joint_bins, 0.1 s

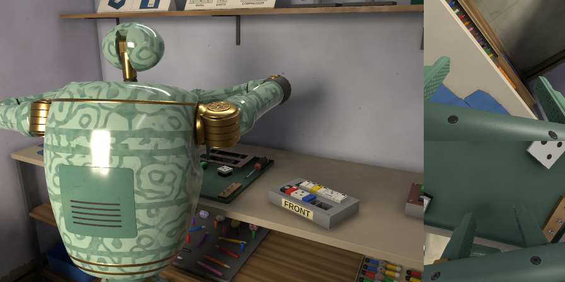R joints 114 31 -105 114 122 -94 -81, 454 -106 104, -1 -1 -100, 19 -98 1, 50. L joints 83 74 -66 120 128 -120 108, 438 351 125, -1 0 -100, -37 93 0, 110. Torso joints 213. Base. Camera -817 -398 595, 93 18 -31, 18 -98 -2

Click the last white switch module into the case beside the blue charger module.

124 111 133 118 129 124 107 117 129 128 128 128 129 127 128 255 127 128 128 128
